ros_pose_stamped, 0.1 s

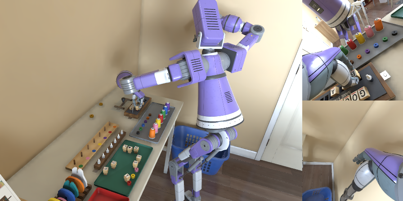R 452 -355 442, 0 0 -100, 100 0 0, 96, tips 15 -12 123, 21 106 124, 4 106 125, -13 107 122. L 383 256 67, 0 0 -100, 83 56 0, 9, tips 16 -29 124, 16 -61 126, 6 -45 62, -10 -43 55. Base. Camera -760 1061 893, 68 -55 -48, -59 -80 8
right_pose: {position: {x: 0.4516, y: -0.3552, z: 0.4416}, orientation: {x: 0.706, y: 0.708, z: 0.001, w: 0.001}}
right_gripper: {position: 0.0960}
right_thumb: {thumb_x: 0.0149, thumb_y: -0.0120, thumb_z: 0.1231}
right_index: {index_x: 0.0211, index_y: 0.1056, index_z: 0.1242}
right_middle: {middle_x: 0.0039, middle_y: 0.1063, middle_z: 0.1253}
right_ring: {ring_x: -0.0125, ring_y: 0.1067, ring_z: 0.1216}
left_pose: {position: {x: 0.3831, y: 0.2559, z: 0.0666}, orientation: {x: 0.467, y: 0.884, z: 0.001, w: 0.000}}
left_gripper: {position: 0.0086}
left_thumb: {thumb_x: 0.0158, thumb_y: -0.0293, thumb_z: 0.1241}
left_index: {index_x: 0.0162, index_y: -0.0607, index_z: 0.1255}
left_middle: {middle_x: 0.0064, middle_y: -0.0452, middle_z: 0.0624}
left_ring: {ring_x: -0.0101, ring_y: -0.0431, ring_z: 0.0554}
base: {forward: 0.0000, left: 0.0000, turn_left: 0.000}

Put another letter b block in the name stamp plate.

right_pose: {position: {x: 0.4517, y: -0.3552, z: 0.4415}, orientation: {x: 0.706, y: 0.708, z: 0.001, w: 0.001}}
left_pose: {position: {x: 0.3835, y: 0.2550, z: 0.0636}, orientation: {x: 0.463, y: 0.886, z: 0.001, w: 0.000}}
left_gripper: {position: 0.0000}
left_thumb: {thumb_x: 0.0171, thumb_y: -0.0460, thumb_z: 0.1187}
left_index: {index_x: 0.0186, index_y: -0.0435, index_z: 0.1194}
left_middle: {middle_x: 0.0064, middle_y: -0.0452, middle_z: 0.0623}
left_ring: {ring_x: -0.0101, ring_y: -0.0431, ring_z: 0.0553}
base: {forward: 0.0000, left: -0.0001, turn_left: 0.000}
